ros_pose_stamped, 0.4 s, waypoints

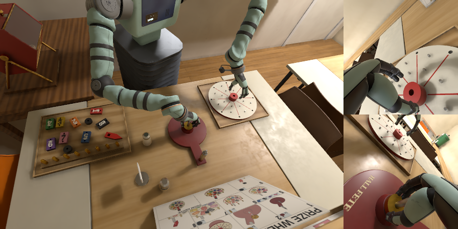R 543 -145 48, 3 -1 -100, 49 87 1, 34, tips 13 14 104, 18 60 105, 4 60 105. L 556 179 71, 0 0 -100, -100 -6 0, 57, tips 13 -5 105, 18 -74 106, 3 -75 105. Base. Camera 765 -479 706, -40 39 -83, 62 78 7
right_pose: {position: {x: 0.5427, y: -0.1446, z: 0.0477}, orientation: {x: 0.254, y: 0.967, z: 0.001, w: 0.014}}
right_gripper: {position: 0.0338}
right_thumb: {thumb_x: 0.0129, thumb_y: 0.0138, thumb_z: 0.1042}
right_index: {index_x: 0.0180, index_y: 0.0600, index_z: 0.1049}
right_middle: {middle_x: 0.0036, middle_y: 0.0604, middle_z: 0.1053}
left_pose: {position: {x: 0.5556, y: 0.1786, z: 0.0708}, orientation: {x: -0.728, y: 0.686, z: 0.001, w: 0.001}}
left_gripper: {position: 0.0572}
left_thumb: {thumb_x: 0.0127, thumb_y: -0.0046, thumb_z: 0.1049}
left_index: {index_x: 0.0177, index_y: -0.0740, index_z: 0.1057}
left_middle: {middle_x: 0.0035, middle_y: -0.0747, middle_z: 0.1053}
base: {forward: 0.0000, left: 0.0000, turn_left: 0.000}

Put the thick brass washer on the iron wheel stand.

right_pose: {position: {x: 0.5421, y: -0.1439, z: 0.0457}, orientation: {x: 0.254, y: 0.967, z: 0.001, w: 0.015}}
right_gripper: {position: 0.0361}
right_thumb: {thumb_x: 0.0125, thumb_y: 0.0120, thumb_z: 0.1041}
right_index: {index_x: 0.0178, index_y: 0.0617, index_z: 0.1050}
right_middle: {middle_x: 0.0034, middle_y: 0.0619, middle_z: 0.1052}
left_pose: {position: {x: 0.5554, y: 0.1785, z: 0.0710}, orientation: {x: -0.728, y: 0.686, z: 0.001, w: 0.001}}
left_gripper: {position: 0.0573}
left_thumb: {thumb_x: 0.0128, thumb_y: -0.0043, thumb_z: 0.1048}
left_index: {index_x: 0.0177, index_y: -0.0742, index_z: 0.1057}
left_middle: {middle_x: 0.0035, middle_y: -0.0750, middle_z: 0.1053}
